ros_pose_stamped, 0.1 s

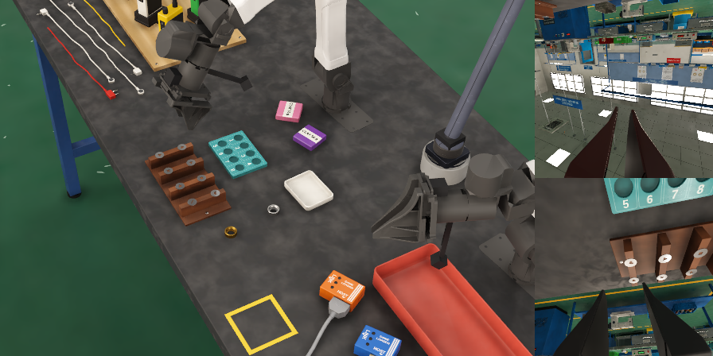R 424 -353 947, 47 -7 -88, 9 100 -3, 44. L 355 179 1045, 86 -51 -4, 50 83 24, 15. Camera 1095 893 2207, -40 -57 -71, -82 57 1
right_pose: {position: {x: 0.4240, y: -0.3528, z: 0.9474}, orientation: {x: 0.040, y: 0.969, z: -0.026, w: 0.244}}
right_gripper: {position: 0.0440}
left_pose: {position: {x: 0.3548, y: 0.1795, z: 1.0451}, orientation: {x: 0.273, y: 0.666, z: -0.100, w: 0.686}}
left_gripper: {position: 0.0155}

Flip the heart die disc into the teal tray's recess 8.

right_pose: {position: {x: 0.4377, y: -0.3506, z: 0.9256}, orientation: {x: 0.049, y: 0.957, z: -0.025, w: 0.285}}
left_pose: {position: {x: 0.3554, y: 0.1540, z: 1.0512}, orientation: {x: 0.330, y: 0.635, z: -0.098, w: 0.691}}
